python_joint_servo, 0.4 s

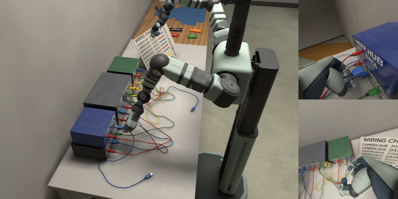R joints 153 62 39 91 63 -43 3, 481 -318 1156, -9 84 -53, 65 -35 -68, 14, tips 14 20 91, 14 58 91, 6 36 62, -8 34 55. L joints 113 -1 27 99 69 3 111, 528 253 907, 51 9 -86, 18 -98 0, 0, tips 14 -30 90, 16 -43 92, 5 -38 53, -8 -36 47. Torso joints 763. Base. Camera 194 1090 1867, 17 -74 -65, -98 -22 -1
right.servo_j([2.676, 1.085, 0.673, 1.592, 1.101, -0.748, 0.044])
right.gripper.move(0.014)
right.move_thumb(0.014, 0.020, 0.091)
right.move_index(0.014, 0.058, 0.091)
right.move_middle(0.006, 0.036, 0.062)
right.move_ring(-0.008, 0.034, 0.055)
left.servo_j([1.980, -0.017, 0.470, 1.725, 1.198, 0.048, 1.934])
left.gripper.move(0.000)
left.move_thumb(0.014, -0.030, 0.090)
left.move_index(0.016, -0.043, 0.092)
left.move_middle(0.005, -0.038, 0.053)
left.move_ring(-0.008, -0.036, 0.047)
torso.move(0.763)
base.move(0.000, 0.000, 0.000)

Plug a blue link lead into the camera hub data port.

right.gripper.move(0.015)
right.move_index(0.014, 0.059, 0.091)
right.move_ring(-0.008, 0.033, 0.055)
left.servo_j([1.973, -0.021, 0.460, 1.676, 1.187, 0.034, 1.897])
left.move_thumb(0.015, -0.035, 0.088)
left.move_index(0.017, -0.038, 0.089)
left.move_ring(-0.008, -0.035, 0.048)
